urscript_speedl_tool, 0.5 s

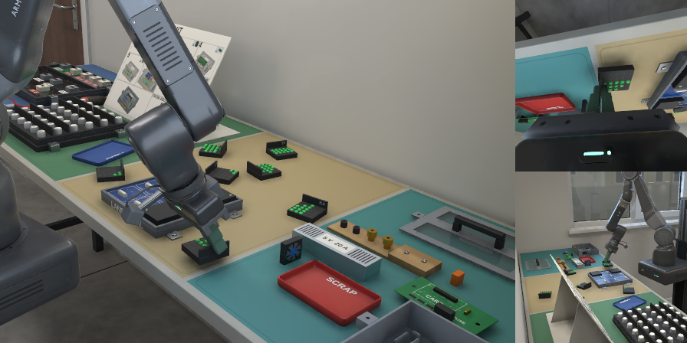R -44 466 823, 37 89 28, -60 0 80, 3. Base. Camera 1327, 2 38 93, 100 -5 0

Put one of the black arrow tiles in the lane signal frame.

speedl(in_tool([-0.053, 0.123, -0.088, -0.38, 0.00, -0.75]), a=5)
rq_move(255)
set_base([0.000, 0.000, 0.000])
